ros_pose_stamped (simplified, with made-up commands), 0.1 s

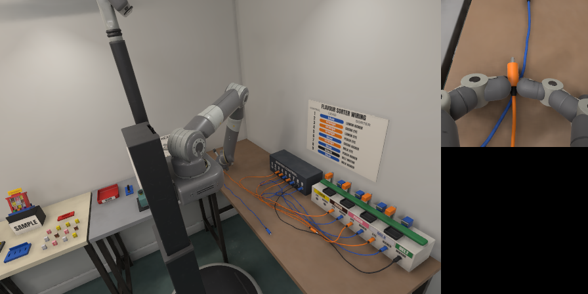R 379 497 31, 7 74 -67, 99 4 16, 5, tips 0 -16 158, 30 96 175, 0 13 160, -30 96 176. Base. Camera -148 -779 882, 36 82 -45, 88 -46 -14
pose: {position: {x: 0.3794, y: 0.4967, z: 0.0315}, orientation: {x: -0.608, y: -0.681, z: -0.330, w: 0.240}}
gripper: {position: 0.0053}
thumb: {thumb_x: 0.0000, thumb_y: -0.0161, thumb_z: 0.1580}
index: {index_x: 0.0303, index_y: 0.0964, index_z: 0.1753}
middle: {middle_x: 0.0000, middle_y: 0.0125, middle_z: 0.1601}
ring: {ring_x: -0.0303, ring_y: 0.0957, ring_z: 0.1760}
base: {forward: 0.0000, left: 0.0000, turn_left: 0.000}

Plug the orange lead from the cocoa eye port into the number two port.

pose: {position: {x: 0.3800, y: 0.4968, z: 0.0389}, orientation: {x: -0.608, y: -0.681, z: -0.330, w: 0.240}}
gripper: {position: 0.0002}
thumb: {thumb_x: 0.0000, thumb_y: -0.0092, thumb_z: 0.1538}
index: {index_x: 0.0303, index_y: 0.0946, index_z: 0.1762}
middle: {middle_x: 0.0000, middle_y: 0.0025, middle_z: 0.1550}
ring: {ring_x: -0.0303, ring_y: 0.0948, ring_z: 0.1757}
